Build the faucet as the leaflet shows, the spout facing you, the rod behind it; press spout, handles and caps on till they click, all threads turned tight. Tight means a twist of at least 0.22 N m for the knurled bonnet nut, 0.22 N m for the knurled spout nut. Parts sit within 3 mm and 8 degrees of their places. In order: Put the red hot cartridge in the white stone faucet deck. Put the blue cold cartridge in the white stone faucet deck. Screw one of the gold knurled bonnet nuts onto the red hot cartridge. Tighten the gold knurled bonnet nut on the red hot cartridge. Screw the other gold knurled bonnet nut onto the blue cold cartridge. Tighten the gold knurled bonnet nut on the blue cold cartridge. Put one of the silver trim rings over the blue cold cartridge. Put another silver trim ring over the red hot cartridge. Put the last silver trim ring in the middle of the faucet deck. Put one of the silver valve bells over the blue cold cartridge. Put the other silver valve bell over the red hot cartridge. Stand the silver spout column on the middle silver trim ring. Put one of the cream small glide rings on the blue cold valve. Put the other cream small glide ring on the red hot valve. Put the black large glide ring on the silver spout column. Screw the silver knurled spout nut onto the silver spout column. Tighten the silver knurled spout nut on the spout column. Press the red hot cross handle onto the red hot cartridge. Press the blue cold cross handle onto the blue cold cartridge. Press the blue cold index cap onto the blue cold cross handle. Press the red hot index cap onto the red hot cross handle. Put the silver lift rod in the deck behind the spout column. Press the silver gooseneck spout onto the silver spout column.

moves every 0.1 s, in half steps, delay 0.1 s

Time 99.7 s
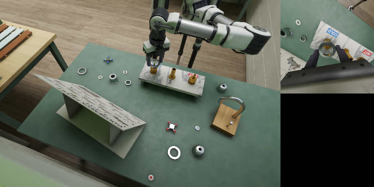C557 R518649389500600501593499537057e607601374

hold
R500500500
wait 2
R499502502
R497504505
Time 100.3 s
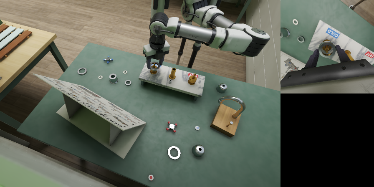C557 R518652389501600501593499537057e607603374

R497508505
R498510503
R500510500
R500510500
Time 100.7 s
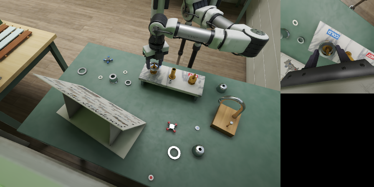C557 R518654390501600501593499537057e606603374

R500512500
R500512500
R500510500
R500510500
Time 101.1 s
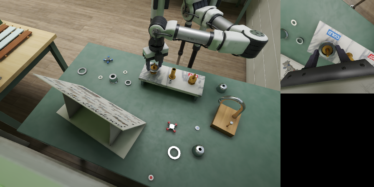C557 R518656390501600501593499537057e606604374

R500512500
R500512500
R500510500
R500510500
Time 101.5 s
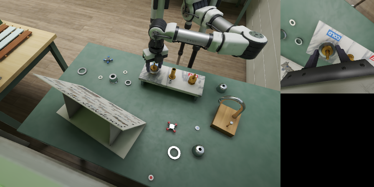C557 R518659390501600501593499537057e606606374

R500510500
R500510500
R498512499
R498512499
